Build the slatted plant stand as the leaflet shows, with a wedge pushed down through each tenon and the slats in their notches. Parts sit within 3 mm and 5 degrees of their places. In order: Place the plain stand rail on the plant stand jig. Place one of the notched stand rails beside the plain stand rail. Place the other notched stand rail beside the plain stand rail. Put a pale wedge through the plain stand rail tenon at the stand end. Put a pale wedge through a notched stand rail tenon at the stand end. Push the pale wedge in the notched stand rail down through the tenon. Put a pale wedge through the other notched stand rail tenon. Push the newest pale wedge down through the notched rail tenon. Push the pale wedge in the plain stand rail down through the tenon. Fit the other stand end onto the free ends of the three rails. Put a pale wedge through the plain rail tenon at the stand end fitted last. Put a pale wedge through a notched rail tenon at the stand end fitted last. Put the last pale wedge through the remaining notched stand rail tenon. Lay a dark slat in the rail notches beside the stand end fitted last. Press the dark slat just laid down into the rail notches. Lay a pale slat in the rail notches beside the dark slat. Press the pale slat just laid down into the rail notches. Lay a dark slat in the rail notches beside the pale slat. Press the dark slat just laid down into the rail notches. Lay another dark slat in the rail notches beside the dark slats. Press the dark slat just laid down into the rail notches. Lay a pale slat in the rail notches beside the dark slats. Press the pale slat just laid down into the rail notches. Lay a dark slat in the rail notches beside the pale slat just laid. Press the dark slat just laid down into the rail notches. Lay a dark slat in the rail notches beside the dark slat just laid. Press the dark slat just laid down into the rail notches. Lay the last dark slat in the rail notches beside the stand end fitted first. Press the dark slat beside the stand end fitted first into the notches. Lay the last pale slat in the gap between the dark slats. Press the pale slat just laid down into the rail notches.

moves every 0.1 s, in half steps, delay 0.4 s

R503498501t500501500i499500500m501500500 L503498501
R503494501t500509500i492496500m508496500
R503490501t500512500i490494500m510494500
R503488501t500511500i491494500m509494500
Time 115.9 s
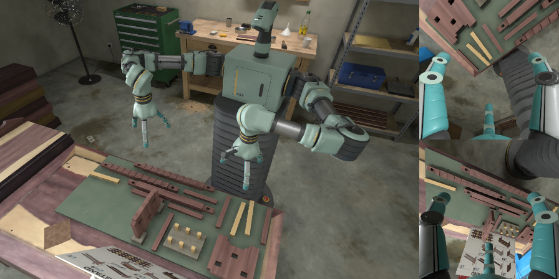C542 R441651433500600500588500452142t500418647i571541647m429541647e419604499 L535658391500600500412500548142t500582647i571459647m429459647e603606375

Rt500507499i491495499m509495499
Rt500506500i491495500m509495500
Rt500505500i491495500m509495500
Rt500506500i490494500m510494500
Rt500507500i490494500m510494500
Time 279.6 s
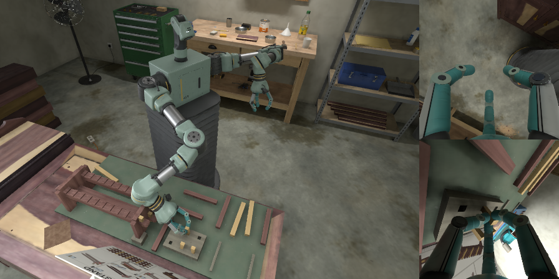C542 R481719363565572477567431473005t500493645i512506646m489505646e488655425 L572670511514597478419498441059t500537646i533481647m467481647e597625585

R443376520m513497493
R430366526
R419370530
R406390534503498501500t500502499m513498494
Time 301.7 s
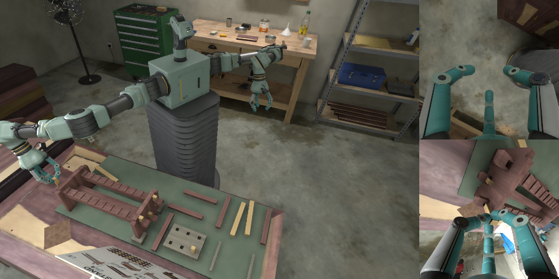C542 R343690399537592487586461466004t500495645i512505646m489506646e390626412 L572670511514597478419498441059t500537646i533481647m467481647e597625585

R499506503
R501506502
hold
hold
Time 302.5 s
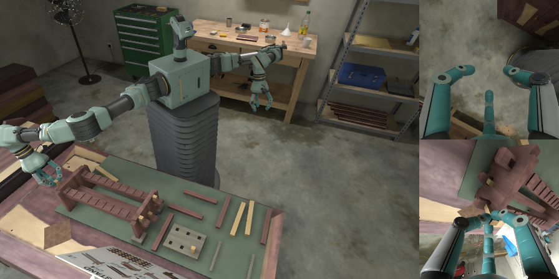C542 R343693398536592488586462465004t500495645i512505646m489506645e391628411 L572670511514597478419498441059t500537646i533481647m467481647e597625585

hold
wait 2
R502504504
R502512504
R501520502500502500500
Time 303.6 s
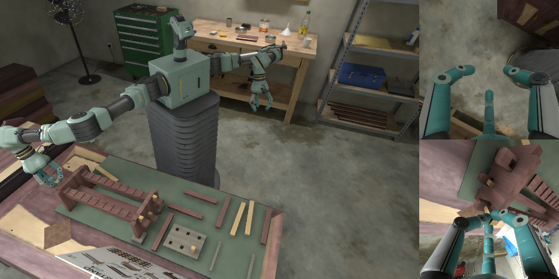C542 R344695398536592488586462465004t500495645i512505646m489506645e391629411 L572670511514597478419498441059t500537646i533481647m467481647e597625585

hold
Rt500502499i491497495m509498496
R499498503t500501500i497499499m503499499
R497498503t500499500i501500500m499500500
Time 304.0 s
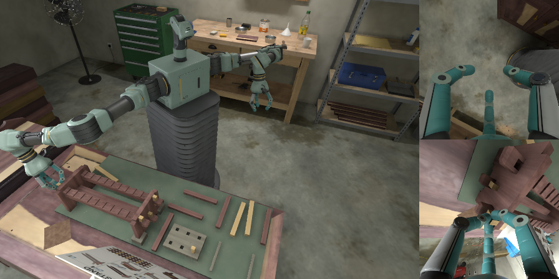C542 R344699398536592488585462465004t500495645i512505646m489506645e390631411 L572670511514597478419498441059t500537646i533481647m467481647e597625585

R495498504t500498500i502501500m498501500
Rt500496500i502502500m497502500
Rt500495500i503502500m497502500
Rt500490501i505504500m496503500
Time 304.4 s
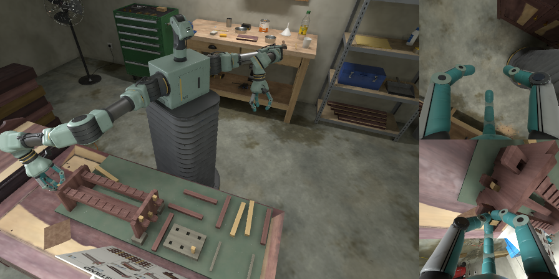C542 R344700398536592488585462465006t500495645i513506646m488506646e390631411 L572670511514597478419498441059t500537646i533481647m467481647e597625585

Rt500491501i503503500m498502500
Rt500493501i500501501m499501501
hold
hold
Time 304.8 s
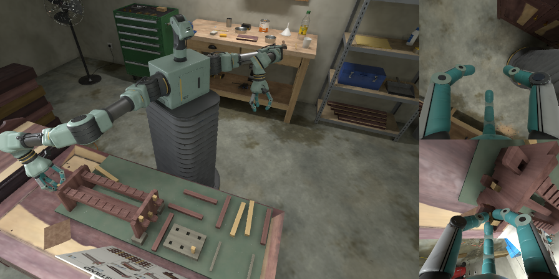C542 R343700398536592488585462465016t500488645i516508646m484508646e390632411 L572670511514597478419498441059t500537646i533481647m467481647e597625585

hold
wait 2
Rm500501500
Ri500501500
R502488504t500499500
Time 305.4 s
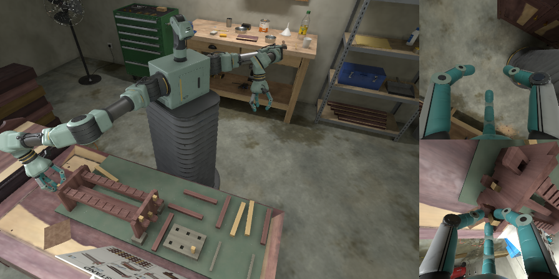C542 R343700398536592488585462465022t500481646i517509647m483510647e390632411 L572670511514597478419498441059t500537646i533481647m467481647e597625585

R503470503
R514444498
R538420488
R568404475
R598396464
R621404457
R638424451500498500500
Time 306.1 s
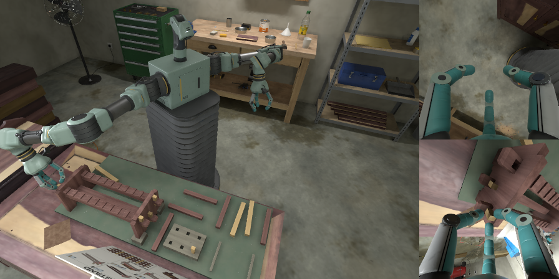C542 R345693398536592488585462465022t500480646i516509647m483510647e392628410 L571670511514597478419498441059t500537646i533481647m467481647e597625585

R650450449
R655474444
R658490443
R661496444
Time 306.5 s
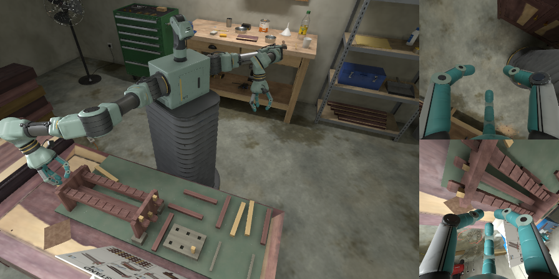C542 R363678391536593488586462465022t500480646i516510647m483510647e411617406 L572670511514597478419498441059t500537646i533481647m467481647e597625585

R661498444500500500500
R661496444
R661496444498498501500
R661496444
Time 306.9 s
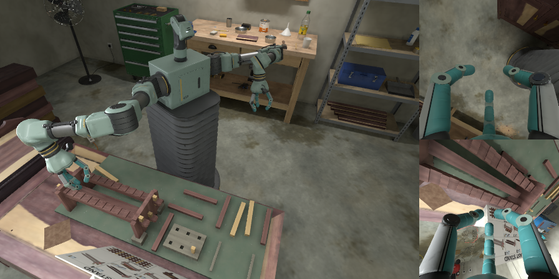C542 R389675381536593488586463465022t500480646i516510647m483510647e435613405 L572670511514597478419498441059t500537646i533481647m467481647e597625585

R661502444
R658510443500500500500
R656522442
R655536444500500500500
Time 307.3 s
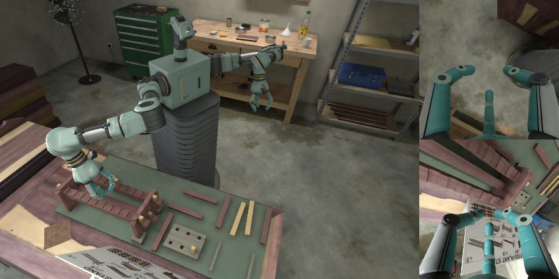C542 R416675371535593488587463466022t500480646i516510647m483510647e457613409 L572670511514597478419498441059t500537646i533481647m467481647e597625585

R649552447498500501500
R644570449
R637582450
R632592452
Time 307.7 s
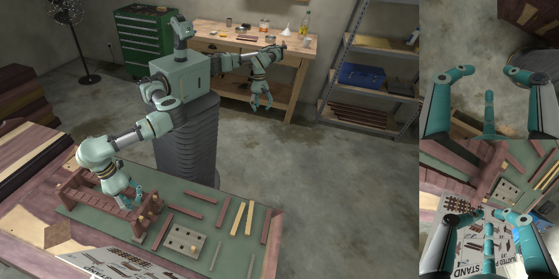C542 R442678362535593488587464466022t500480646i516510647m483510647e473615415 L572670511514597478419498441059t500537646i533481647m467481647e597625585

R626594454
R621592457498498501500
R606584463
R583572471
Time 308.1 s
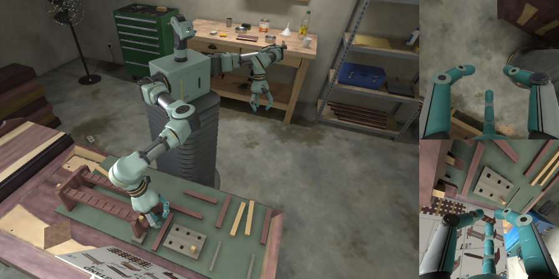C542 R466691353534593488587464466022t500480646i516510647m483510647e482626419 L572670512514597478419498441059t500537646i533481647m467481647e597625585

R555558481
R528542490
R509526496
R500512500
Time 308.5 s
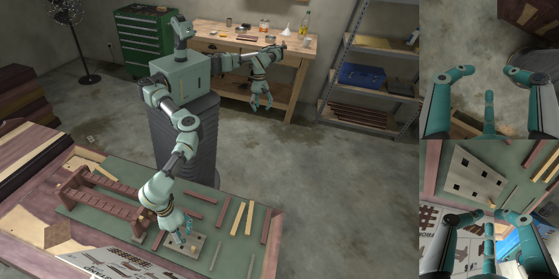C542 R485706346533594489588465467022t500480646i516510647m483510647e484638420 L572670511514597478419498441059t500537646i533481647m467481647e597625585

hold
hold
hold
hold
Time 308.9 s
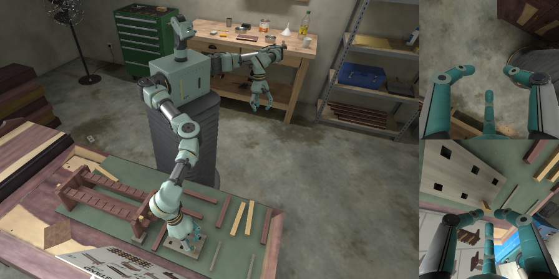C542 R488712345533593488587464467022t500480646i516510647m483510647e484643420 L572670512514597478419498441059t500537646i533481647m467481647e597625585

hold
R496498502
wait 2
R496512502499502498500
R496526500
R496538500
R496538500
R498532501497502499500
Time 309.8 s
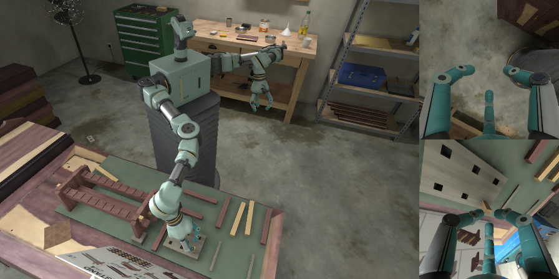C542 R488713345534593488587464467022t500480646i516510647m483510647e483643419 L572670512514597478419498441059t500537646i533481647m467481647e597625585

R496524502
R499512503
hold
hold
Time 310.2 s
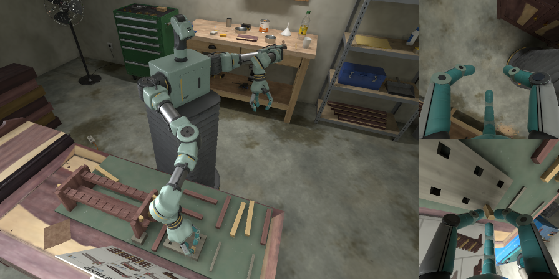C542 R488719344534593487587464466022t500480646i516510647m483510647e482648419 L572670511514597478419498441059t500537646i533481647m467481647e597625585

Rt500504500i496498500m504498500
R498498501t500505500i495497500m504497500
Rt500505500m505497500
Rt500505500i495497500m505497500
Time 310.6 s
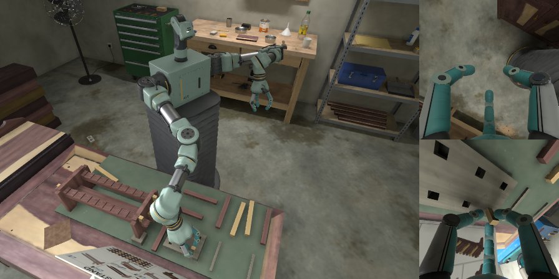C542 R488721345534593486587463466022t500480646i516510647m483510647e483649420 L572670512514597478419498441059t500537646i533481647m467481647e597625585

Rt500505500i499499499m501500499
Rt500505500i499500499m500500499
Rt500505500
Rt500505500
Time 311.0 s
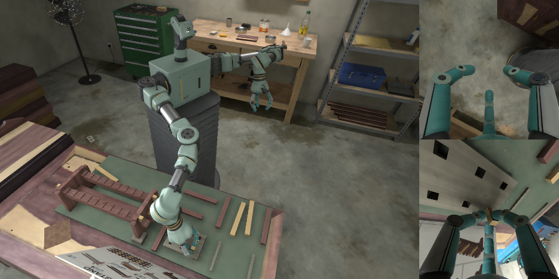C542 R488721344534593486587463466012t500486647i513507647m487507647e482650419 L572670512514597478419498441059t500537646i533481647m467481647e597625585

Rt500503500
Rt500502498i494497497m506497497
Rt500504496i490494495m510495495
Rt500506496i488493494m512494494
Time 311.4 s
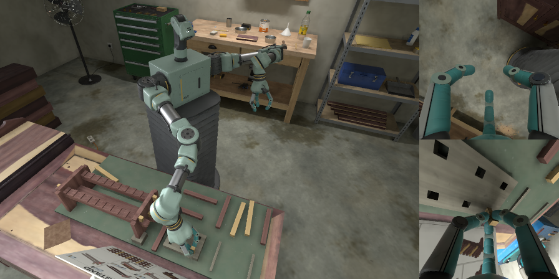C542 R488721344534593486587463466009t500493647i513507647m486507647e482650419 L572670512514597478419498441059t500537646i533481647m467481647e597625585

hold
Ri489496495
hold
hold
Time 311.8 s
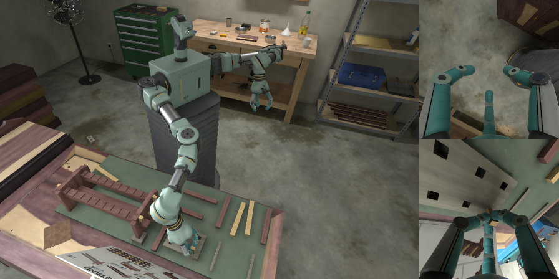C542 R488721344534593486587463466005t500495645i511505646m488506646e482650419 L572670512514597478419498441059t500537646i533481647m467481647e597625585

R499480503i489496494
R497464503
R495452504
R490450507
R476448515
R455442526
R429424542e512438503
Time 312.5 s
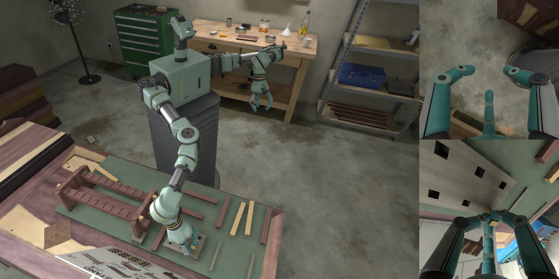C542 R488718344534593486587463466004t500495645i511505646m488505646e483647420 L572670511514597478419498441059t500537646i533481647m467481647e597625585

R407406553
R393390561
R387384566502498499500
R381384568
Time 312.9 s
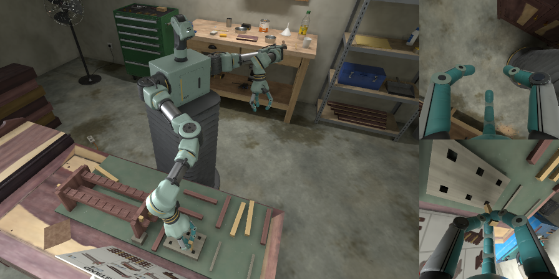C542 R483710347534593486587463466004t500495645i511505646m488505646e486640421 L572670511514597478419498441059t500537646i533481647m467481647e597625585

R376388571501498497500
R369402576i488497494
R362418579
R353438583
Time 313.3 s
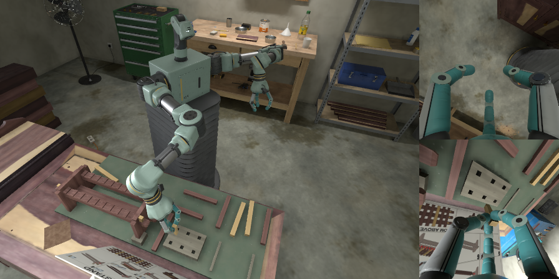C542 R466692356535593486586462467004t500495645i511505646m488505646e485625421 L572670512514597478419498441059t500537646i533481647m467481647e597625585

R347458585
R344476587502500499500
R344488589501500497500
R344494589
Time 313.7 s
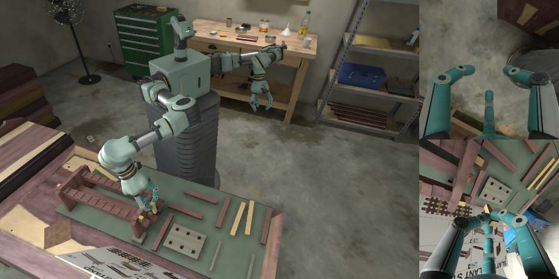C542 R445677369536592486586461467004t500495645i511505646m488505646e478613419 L572670512514597478419498441059t500537646i533481647m467481647e597625585

R344496589499500498500
R343498590
R345498591t500504498
R345498591499500498500
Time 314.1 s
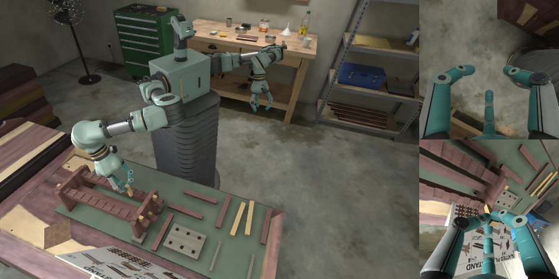C542 R420673383537592486586461467004t500495645i511505646m488505646e461610411 L572670512514597478419498441059t500537646i533481647m467481647e597625585

R345498591
R345498591
R347498590500498500500
R355498584
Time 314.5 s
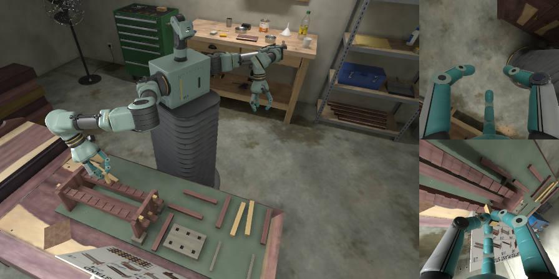C542 R394673397537592485585460467004t500495645i511505646m488505646e438611406 L572670511514597478419498441059t500537646i533481647m467481647e597625585

R368504578
R400524561500500500500m512497494
R431550543
R466568521
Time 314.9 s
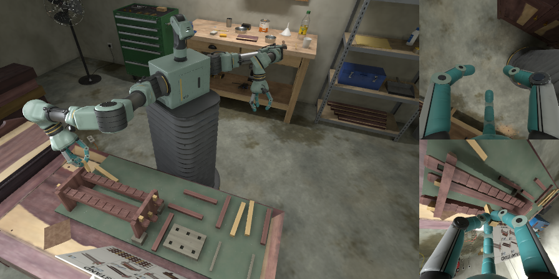C542 R369673411539591485585459468004t500495645i511505646m488505646e410613407 L572670511514597478419498441059t500537646i533481647m467481647e597625585

R485576511500500500500
R498562505t500503498
R500544504
R500522504
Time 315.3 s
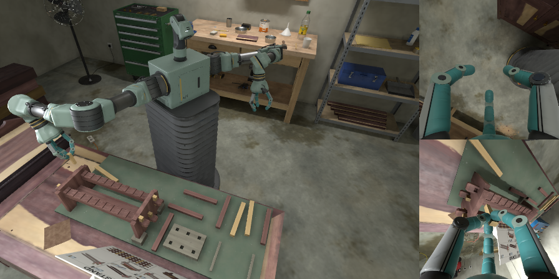C542 R352678421539591485585458468004t500495645i511505646m488505646e395619410 L571670511514597478419498441059t500537646i533481647m467481647e597625585

hold
hold
hold
hold
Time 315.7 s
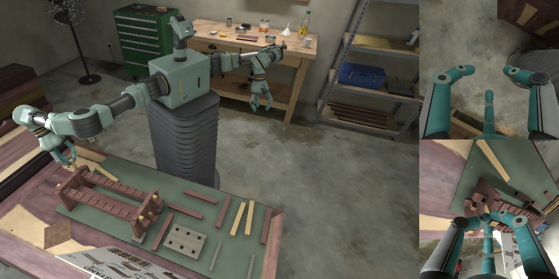C542 R351688421539591486585458468004t500494645i511505646m488505646e394625410 L572670511514597478419498441059t500537646i533481647m467481647e597625585

hold
R501496502
R503496501t500503499
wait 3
Ri488496493
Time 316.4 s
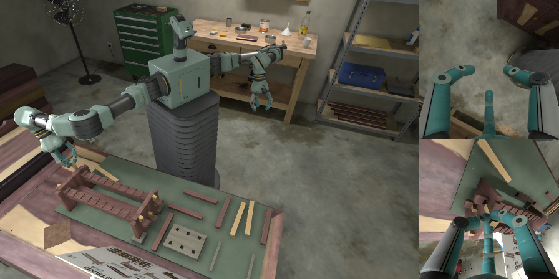C542 R351689421539591486585458468004t500494645i511505646m488505646e394625410 L572670511514597478419498441059t500537646i533481647m467481647e597625585

hold
hold
hold
hold
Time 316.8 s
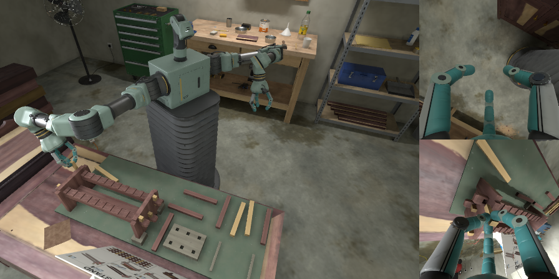C542 R351689421539591486585458468005t500494645i511505646m488505646e394625410 L572670511514597478419498441059t500537646i533481647m467481647e597625585

hold
Rm512496494
hold
R502500504500500504500
R504504505501500508500
R507508506500500511500
R507508506501500513500
R505508507
R502506506501500506500
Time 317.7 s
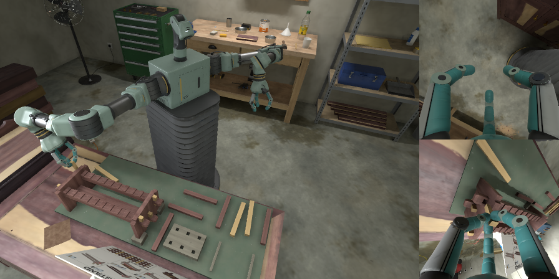C542 R351689421538591486585459468004t500494645i511505646m488505646e395625409 L572670511514597478419498441059t500537646i533481647m467481647e597625585

R502506504m513496494
R501506502
R501508502
R501508502
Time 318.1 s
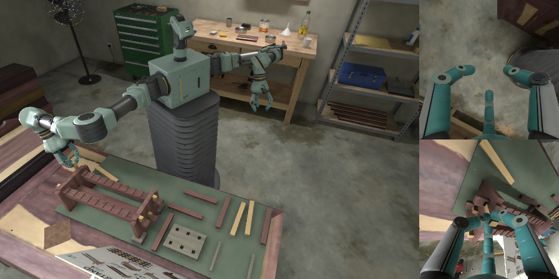C542 R352691422533594486588465468004t500494645i511505646m488505646e398628408 L572670511514597478419498441059t500537646i533481647m467481647e597625585

hold
hold
hold
R499504503
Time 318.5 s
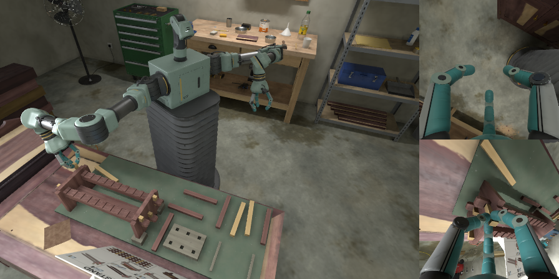C542 R352692422532594486588465468004t500494645i511505646m488505646e399629408 L572670511514597478419498441059t500537646i533481647m467481647e597625585

R499512503501500502500
R501520502
R501524502
R501522502
R502520504500498500500
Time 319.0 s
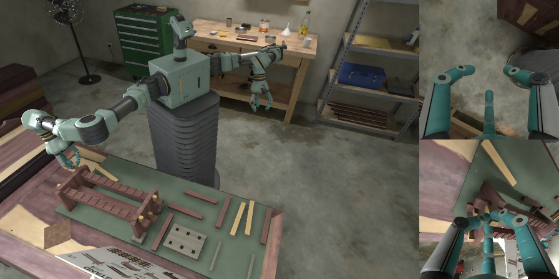C542 R352694422532594486588465468004t500494645i511505646m488505646e399629408 L572670511514597478419498441059t500537646i533481647m467481647e597625585

R502516504
R501512502
R501506502
R499502503t500502499i490497495m510497495
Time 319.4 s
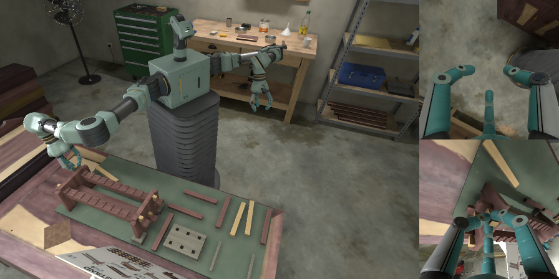C542 R353698422531594487588466468004t500494645i511505646m488505646e399632407 L572670511514597478419498441059t500537646i533481647m467481647e597625585

R497500503t500501500i497499499m503499499
R495500504t500499500i501500500m499501500
Rt500497500i502501500m498501500
Rt500496500i502501500m497502500
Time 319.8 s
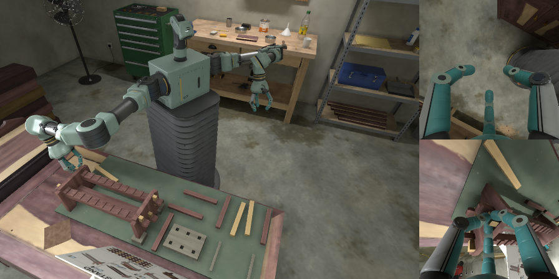C542 R353700422531594487589466468004t500494645i511505646m488505646e399633407 L572670511514597478419498441059t500537646i533481647m467481647e597625585

Rt500495500i503502500m497502500
Rt500491501i505504500m495504500
Rt500491501i503503500m497503500
Ri501501501
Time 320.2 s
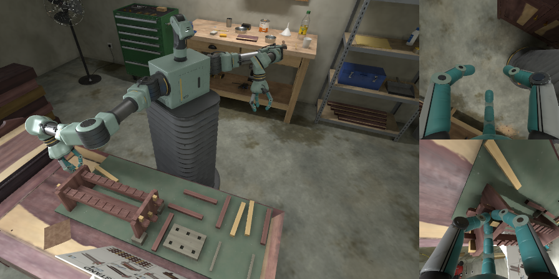C542 R352700422531594487589466468009t500493645i513506646m486506646e398633408 L572670511514597478419498441059t500537646i533481647m467481647e597625585

Ri499500500m499503501
Ri499500500m499503501
hold
Rm499503501
